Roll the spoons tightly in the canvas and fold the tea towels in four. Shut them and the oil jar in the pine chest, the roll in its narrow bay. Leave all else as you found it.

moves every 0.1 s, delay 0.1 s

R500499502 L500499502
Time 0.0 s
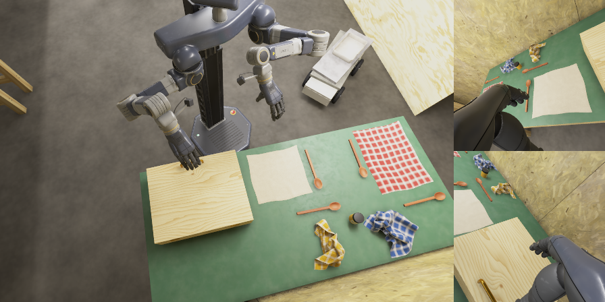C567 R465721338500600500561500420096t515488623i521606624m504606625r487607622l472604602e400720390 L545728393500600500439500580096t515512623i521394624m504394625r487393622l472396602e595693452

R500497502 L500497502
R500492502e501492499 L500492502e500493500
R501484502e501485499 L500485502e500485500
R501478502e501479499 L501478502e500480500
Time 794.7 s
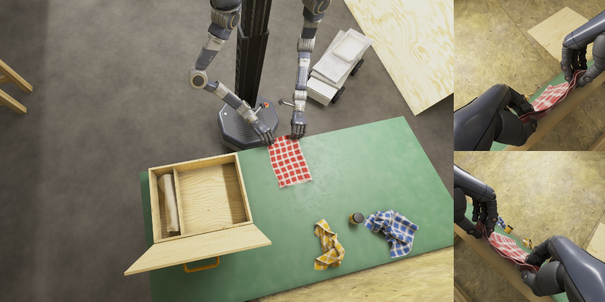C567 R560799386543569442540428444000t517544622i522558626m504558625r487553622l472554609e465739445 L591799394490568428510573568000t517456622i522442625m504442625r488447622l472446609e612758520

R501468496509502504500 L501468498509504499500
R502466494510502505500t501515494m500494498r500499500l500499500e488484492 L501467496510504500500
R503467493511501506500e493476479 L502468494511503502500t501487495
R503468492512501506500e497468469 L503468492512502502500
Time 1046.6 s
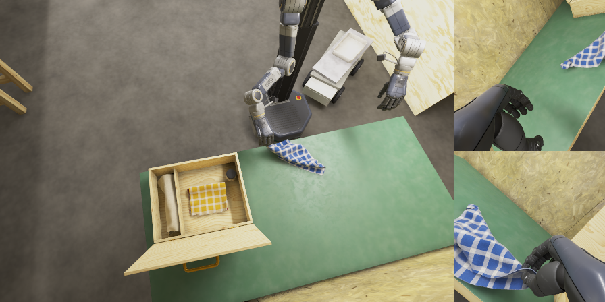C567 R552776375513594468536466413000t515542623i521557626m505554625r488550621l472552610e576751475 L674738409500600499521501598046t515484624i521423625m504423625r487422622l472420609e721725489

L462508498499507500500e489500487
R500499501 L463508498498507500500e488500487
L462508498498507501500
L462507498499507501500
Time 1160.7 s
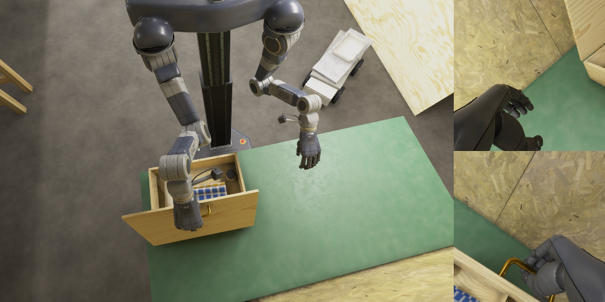C567 R479698273498600507521507402000t515543623i523549624m504547622r488547622l472555610e473700348 L577736339502598482488518598046t514483625i521423626m504422625r487422622l472420609e540730430

R503499486l501497499 B484498500
R503499488 B485498500
R502498487 B486499500
R502498487 B486499500
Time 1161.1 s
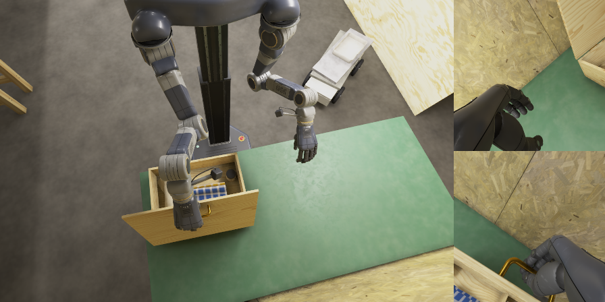C567 R478699273499600507521507402000t515543622i523549624m504547622r488547622l473556610e471696352 L575736345502598482488518598046t514483625i521423626m504422625r487422622l472420609e538730436

R502499488t502529485l500497499 B487499500
R502499490 B488499500
R502498491 B489499500
R501499492 B490499500
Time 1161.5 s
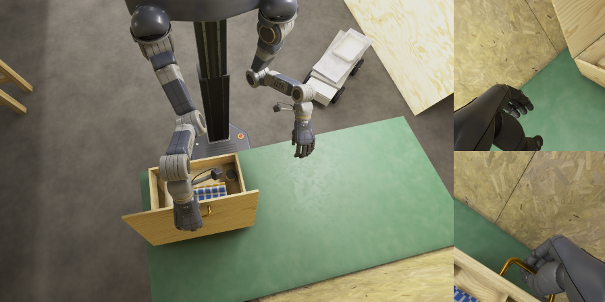C567 R478698273499600507521507402000t515543623i523549624m504547622r488547622l472556610e469693355 L574736350502598482488518598046t514483625i521423626m504422625r487422622l472420609e537730441

R501499493i496484492 B491499500
R501498495 B493499500
R500498496 B494499500
R499499497t503529485i497483491m500495498 B496499500
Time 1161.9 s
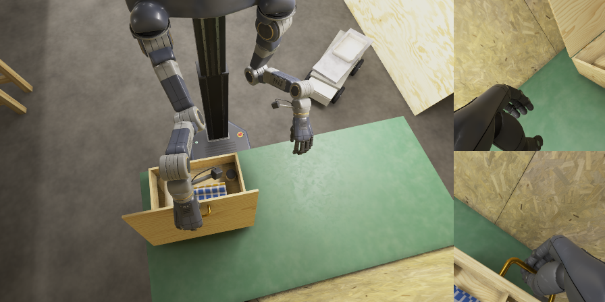C567 R478698273499600507521507402000t514543623i522550624m504547622r488547622l472556610e468691357 L573736354502598482488518598046t514483625i521423626m504422625r487422622l472420609e536730445

R499499498 B497500500
hold
Ri497482491
hold
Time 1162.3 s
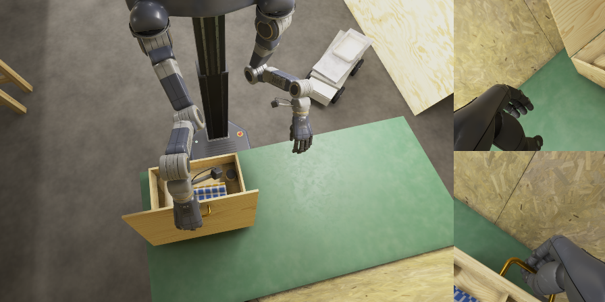C567 R478699273499600506521507402000t514544623i522550624m503547623r488547622l472556610e467691357 L573736354502598482488518598046t514483625i521423626m504422625r487422622l472420609e536730445

Rt503529484
hold
Rl500497499
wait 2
R498499506499500500500
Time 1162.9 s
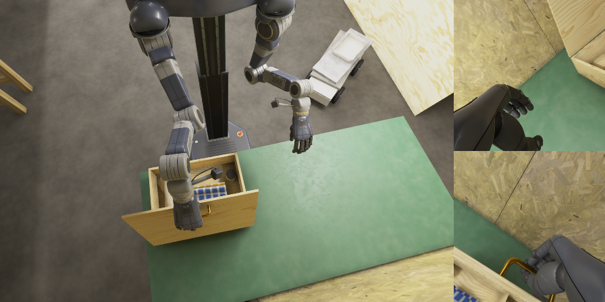C567 R478699273499600506521507402000t514544623i522550624m503547623r488547622l472556609e467691357 L573736354502598482488518598046t514483625i521423626m504422625r487422622l472420609e536730445

R497499511498500500500
R496501516497500499500
R496501520496500499500
R495502522496500499500
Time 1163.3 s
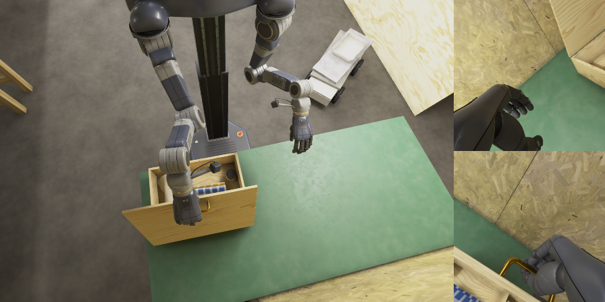C567 R477699279499600502521502402000t514544623i522550624m503547623r488547622l472556609e468697361 L572736354502598482488518598046t514483625i521423626m504422625r487422622l472420609e536730445

R495503522496500499500
R495503521496500499500
R495504521496500499500
R495505521496500499500
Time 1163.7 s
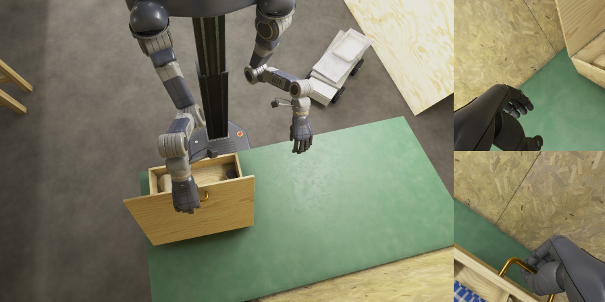C567 R476701287501600495522495403000t514544623i522550624m503547623r488547622l472556609e467706369 L573736354502598482488518598046t514483625i521423626m504422625r487422622l472420609e536730445

R495505521496500499500
R495506520497501499500r500498499
R495506520497501499500l500498500
R495507520
